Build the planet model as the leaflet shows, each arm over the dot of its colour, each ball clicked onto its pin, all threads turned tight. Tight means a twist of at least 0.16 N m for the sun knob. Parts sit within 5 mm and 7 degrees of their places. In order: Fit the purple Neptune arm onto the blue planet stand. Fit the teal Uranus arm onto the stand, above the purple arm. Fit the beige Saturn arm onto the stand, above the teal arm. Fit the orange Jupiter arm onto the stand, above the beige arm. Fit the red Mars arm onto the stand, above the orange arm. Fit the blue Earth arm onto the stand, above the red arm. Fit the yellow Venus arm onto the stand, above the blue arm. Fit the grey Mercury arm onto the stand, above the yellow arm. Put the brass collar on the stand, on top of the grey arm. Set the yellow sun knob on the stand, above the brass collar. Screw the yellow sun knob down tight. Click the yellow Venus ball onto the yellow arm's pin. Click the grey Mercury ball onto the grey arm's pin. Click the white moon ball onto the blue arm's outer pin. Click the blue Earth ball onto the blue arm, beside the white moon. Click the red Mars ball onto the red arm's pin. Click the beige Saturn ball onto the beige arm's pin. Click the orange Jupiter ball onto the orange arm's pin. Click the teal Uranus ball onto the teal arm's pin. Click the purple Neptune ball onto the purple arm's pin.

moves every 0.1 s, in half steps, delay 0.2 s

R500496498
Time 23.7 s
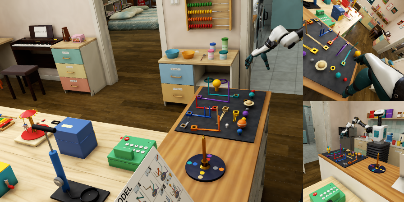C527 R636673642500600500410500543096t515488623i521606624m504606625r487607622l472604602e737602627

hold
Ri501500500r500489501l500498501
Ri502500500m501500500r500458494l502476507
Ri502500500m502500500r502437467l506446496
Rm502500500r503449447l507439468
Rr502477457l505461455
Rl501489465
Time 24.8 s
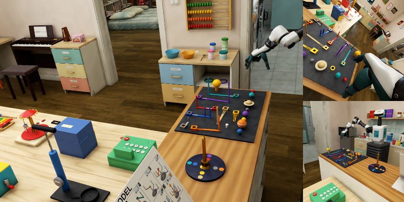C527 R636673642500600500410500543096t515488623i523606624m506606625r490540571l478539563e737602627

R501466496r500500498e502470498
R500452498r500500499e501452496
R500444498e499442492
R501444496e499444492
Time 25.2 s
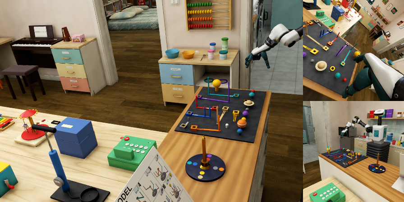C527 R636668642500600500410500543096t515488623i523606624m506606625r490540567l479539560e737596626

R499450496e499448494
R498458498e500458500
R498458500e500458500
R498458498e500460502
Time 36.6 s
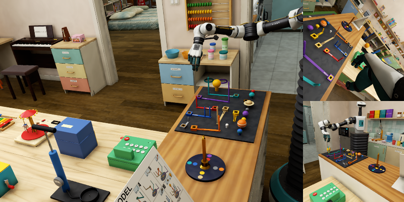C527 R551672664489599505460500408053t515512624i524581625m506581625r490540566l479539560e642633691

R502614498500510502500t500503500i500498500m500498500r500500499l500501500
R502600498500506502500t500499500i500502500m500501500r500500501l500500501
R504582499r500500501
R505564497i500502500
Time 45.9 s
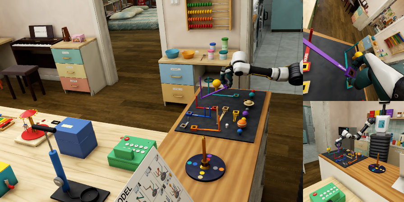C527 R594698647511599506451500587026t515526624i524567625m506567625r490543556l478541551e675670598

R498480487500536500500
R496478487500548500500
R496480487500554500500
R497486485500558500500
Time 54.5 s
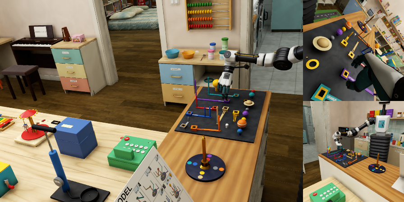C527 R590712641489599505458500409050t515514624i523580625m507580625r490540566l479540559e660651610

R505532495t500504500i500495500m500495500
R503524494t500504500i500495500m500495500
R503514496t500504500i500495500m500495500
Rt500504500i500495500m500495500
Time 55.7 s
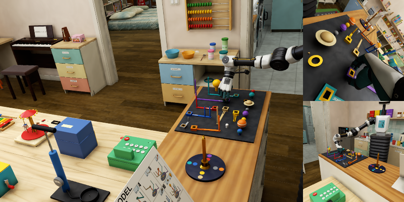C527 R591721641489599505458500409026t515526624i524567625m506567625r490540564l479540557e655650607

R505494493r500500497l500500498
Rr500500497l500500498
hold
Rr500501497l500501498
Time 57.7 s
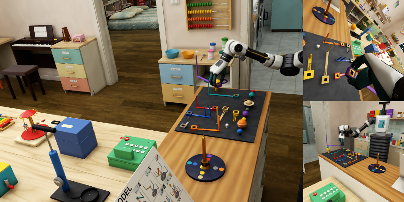C527 R572681619495599511409500458026t515526624i524567625m506567625r490542556l478542551e668659607

R445474433502562500500
R449478436502558500500
R457484445502548500500
R467488457502538498500
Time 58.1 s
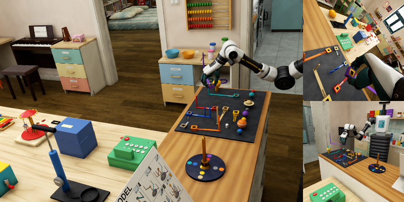C527 R559675605501599512400500507026t515526624i524567625m506567625r490542556l478542551e648667578

R479492472502526498500
R487494481502516500500
R496496489
hold
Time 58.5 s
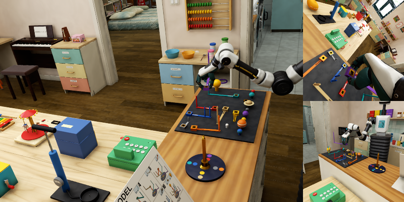C527 R554673599503599512403500526026t515526624i524567625m506567625r490542556l478542551e641665568

hold
hold
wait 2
R500500500
hold
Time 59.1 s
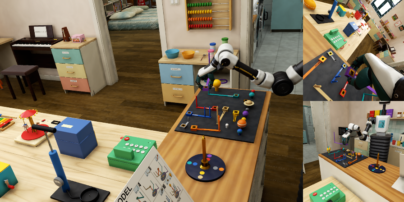C527 R553673598503599512404500527026t515526624i524567625m506567625r490542556l478542551e641665566

hold
hold
B500500501
B499501508
B497501520
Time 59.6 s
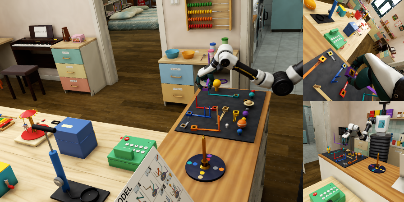C527 R553674599503599512404500527026t515526624i524567625m506567625r490542556l478542551e641665566

B495502535
B493503548
B491504559
B490505567
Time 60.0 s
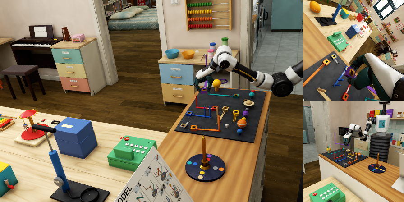C527 R549674590502599512402500522026t515526624i524567625m506567625r490542556l478542551e638665562

Rt502530489r499501500 B490505573
B490504573
B490504572
B490504568
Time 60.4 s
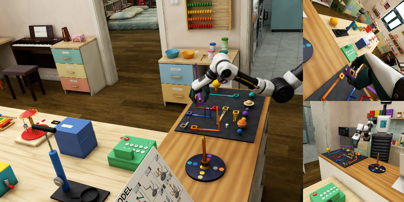C527 R539674553500599513400500500026t515526624i524567625m506567625r490543556l478542551e631665544

R504496501500502500500 B491504559
B493504549
R502496498500500500500 B495503537
B497501522
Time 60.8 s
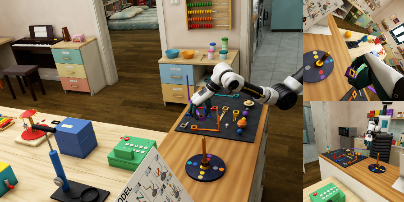C527 R536674524498599513401500483026t514526624i524567625m506567625r490543556l478542551e629665532

hold
hold
hold
hold
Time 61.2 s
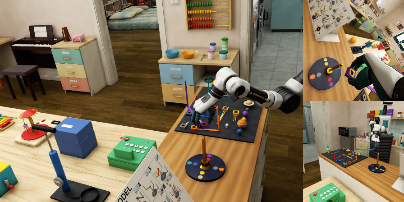C527 R537674510497599512403500475026t514526624i524567625m506567625r490543556l478542551e628664526

hold
R503492494500506500500
R501488492500512500500
R501482486500524500500
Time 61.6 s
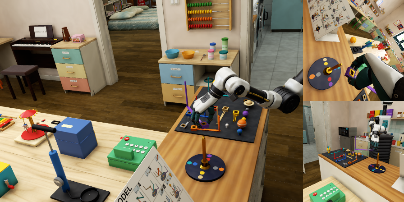C527 R537674511497599512403500476026t514526624i524567625m506567625r490543556l478542551e628664526

R500478480500536500500
R499474471500548500500
R498474469502554500500
R498480469502554500500
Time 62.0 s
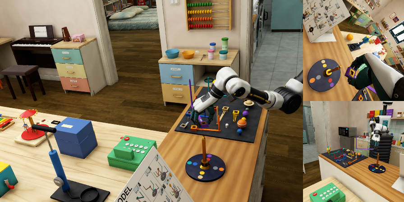C527 R536672509499599512400500491026t514526624i524567625m506567625r490543556l478542551e628662521

R497490471502550502500
R498506477500542502500
R501518482500532500500
R502522490500518500500
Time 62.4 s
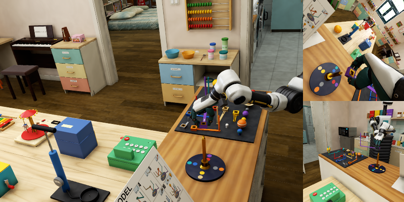C527 R535669502504599512405500531026t514526624i524567625m506567625r490543556l478542551e626654509

R503516494
R502508498
hold
hold
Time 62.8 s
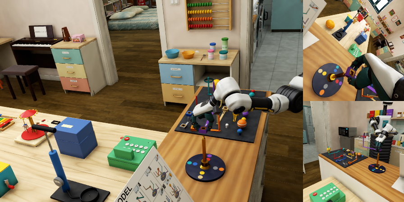C527 R535673500505599511409500542026t514526624i524567625m506567625r490543556l478542551e626653507

R504496499
hold
hold
hold
R502496498500502500500
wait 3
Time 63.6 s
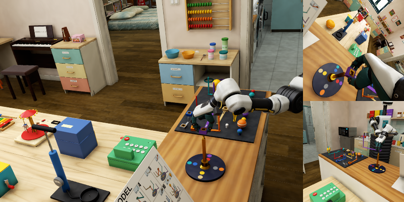C527 R535674500505599511409500542026t514526624i524567625m506567625r490543556l478542551e626653507

R502502500504502501500
R502508500506502499500
R500518500506502499500
R500524500504502501500
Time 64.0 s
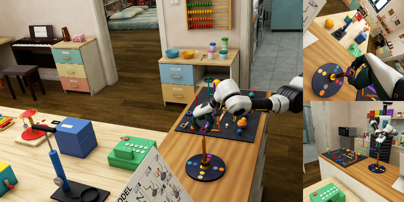C527 R535674500505599512410499543026t514526624i524567625m506567625r490543556l478542551e626653507

R502530500
R504532499
R504534499
R504534499496500501500
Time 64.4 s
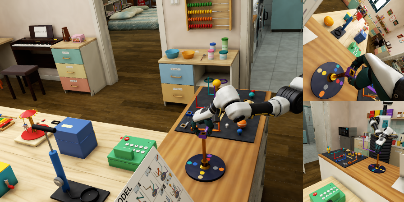C527 R534680500506599514410499544026t514526624i524567625m506567625r490543556l478542551e627654507

R504530501487500506500t504530489i498483495m500485495
R504524503480500511500
R506520503473500513500
R506516503471500515500
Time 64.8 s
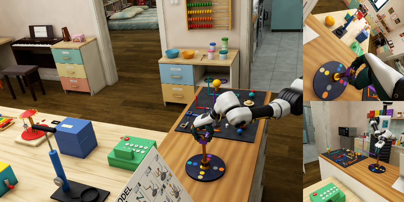C527 R534687501503600509410499545026t514526624i524566625m506567625r490543556l478542551e629657509

R506516503471500515500
R506518503471500513500
R506522503474500511500
R504526503475500512500
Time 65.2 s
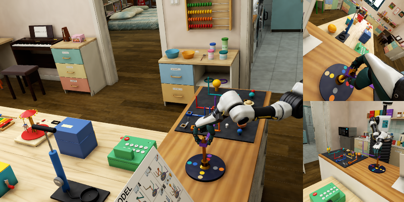C527 R535691501492599487411498545026t514526624i524567626m507567625r490543556l478542551e635667517

R504542501484500507500
R504558499491500504500
R502566498t505530489i497483494m499486495
R502562498498500502500
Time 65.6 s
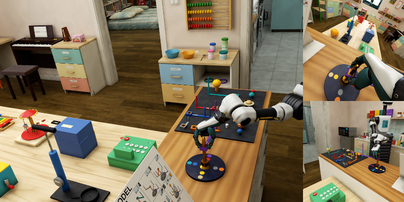C527 R535698501486596476411499545026t514526624i524566626m507567625r490543556l478542551e639671521

R502552498
R502542498
R502528498
R502516498
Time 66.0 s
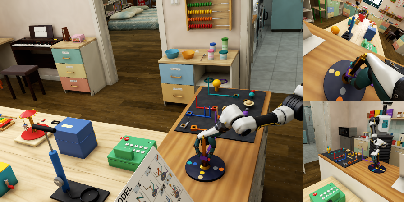C527 R535711501486596475411499545026t514526624i523566626m507567625r490543556l478542551e641674523

R502506498
hold
hold
Rt503516496i499491498m500493498
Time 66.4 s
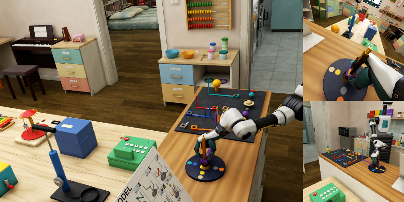C527 R535713501486596475411498545026t514526624i523566626m507567625r490543556l478542551e641674523

Rt499500500i500499500m500499500
R502498498t500498500i500502500m500502500
R502496498t500496500i500504500m500504500
R502494498t501491500i500510500m500510500r500499502l500499501
R502490498t501489500i500512500m500512500r500500504l501497503
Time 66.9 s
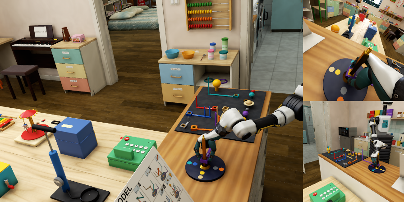C527 R535713501486596475411499545029t514524624i523568626m507568625r490543556l478542551e641674523

R504480499t501493500i500508499m500508500r500499504l501498505
R504466499
R502442500r501497504
R500418500t500501500r500498504l500501503
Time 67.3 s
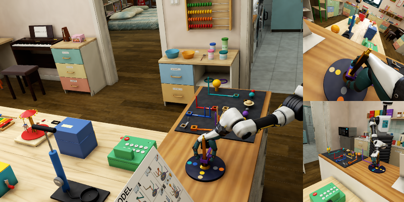C527 R535712501486596475411499545051t515514624i523579626m507580625r490542560l478539554e642674523

R500394500r500499505
R504382499i501500500r500500502l500500502
R504384503500498500500r500500502l500500501
R506400509500492498500l501500501
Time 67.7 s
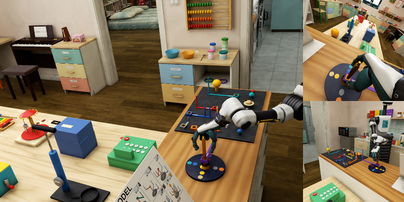C527 R535694501485596475411498545050t515514624i523580625m507580625r490540565l478540558e638671521

R509414526502482498500l501500501
R514430543504470499500
R518446566504456499500l500499501
R524460582505446497500
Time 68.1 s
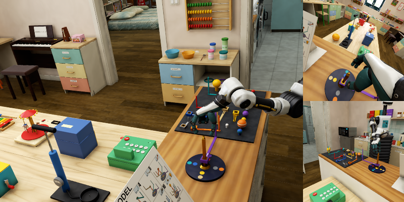C527 R535677503487596474408499540050t515514624i524580625m507580625r490540566l479540559e634668522

R527476588506440499500
R528488589506438499500
R528498589506436499500
R528506589506438499500
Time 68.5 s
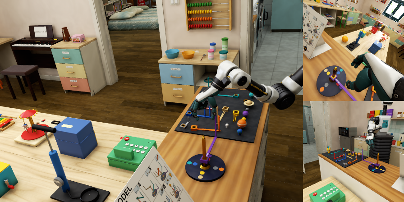C527 R541669521498597476400498501050t515514624i524580625m507580625r490540566l478539560e630667554

R530514589506438501500
R529520587504440501500
R527528584504442503500
R524536578504448503500
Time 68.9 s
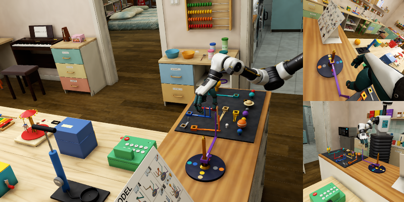C527 R547671539507598483409500458050t515514624i524580625m507580625r490540566l478539560e635655585

R519540564502458502500
R514540547500468502500
R509534526500480502500
R506524511
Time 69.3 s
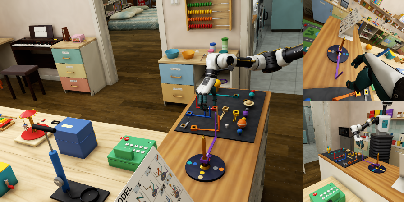C527 R551678552511599488427500432050t515514624i524580625m507580625r490540566l478539560e638647596

R504512503
hold
hold
hold
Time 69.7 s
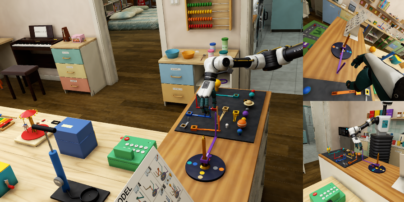C527 R552684556511599489433499426050t515514624i524580625m507580625r490540566l478539560e639646598

hold
hold
R500496498
hold
R501496496
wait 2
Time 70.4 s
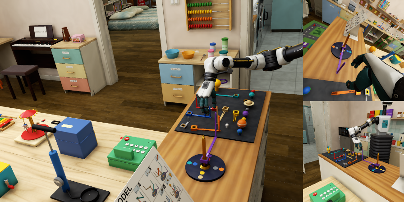C527 R552684556511599489433499426050t515514624i524580625m507580625r490540566l478539560e639646597

hold
B499499499
B496495493
B491490485
B487484477
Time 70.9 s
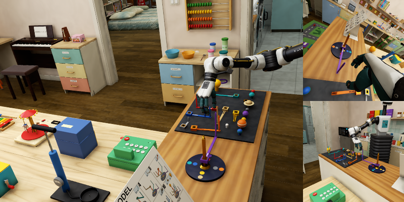C527 R552684557511599489433499426050t515514624i524580625m507580625r490540566l478539560e639646597

R507496507500500500500 B483480471
B479476465
B476473460
B475472457
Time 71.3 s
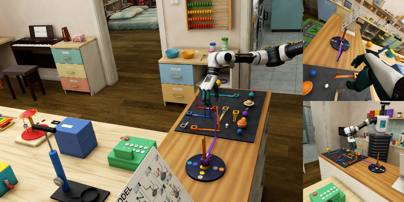C527 R559684578511599488427500431050t515514624i524580625m507580625r490540566l478539560e647646610

B474471456
B474471457
B475472458
B477474461
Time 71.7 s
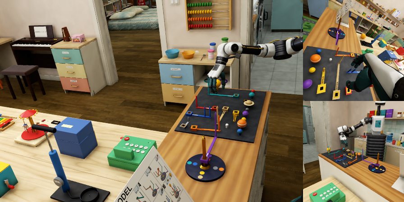C527 R578684616509599487418499443050t515514624i524580625m507580625r490540566l478539560e672646637

B480477466
B483481472
B487486479
B492491487
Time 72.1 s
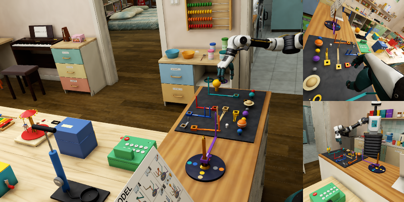C527 R593684639507599486413499451050t515514624i524580625m507580625r490540566l478539560e686646649

B497496494
hold
hold
R498498500
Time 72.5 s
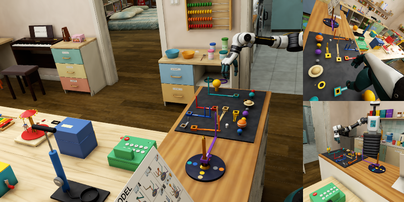C527 R599683647507599486411499454050t515514624i524580625m507580625r490540566l478539560e694646656

hold
hold
hold
hold
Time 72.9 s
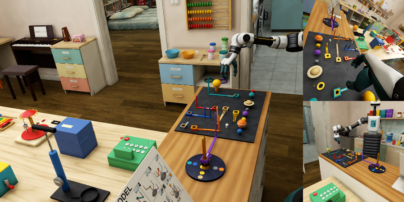C527 R598684647507599486411500454050t515514624i524580625m507580625r490540566l478539560e694646655

hold
R502496498500496500500
R508498501502488500500
R513500506502478502500
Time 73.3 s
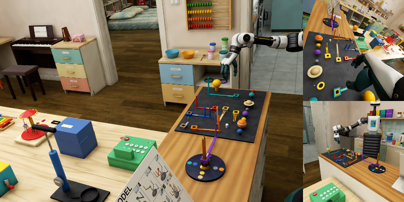C527 R598684647507599486412499453050t515514624i524580625m507580625r490540566l478539560e694646655

R517506509504468503500
R522516514504456503500
R526530515506448503500
R528548515505448505500
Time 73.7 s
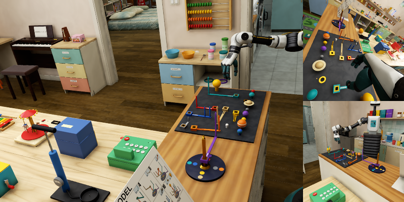C527 R602686650508599490424499435050t515514624i524580625m507580625r490540566l478539560e692646655

R526566513503452505500
R521578510502462502500
R515580507502472502500
R510572502504484501500
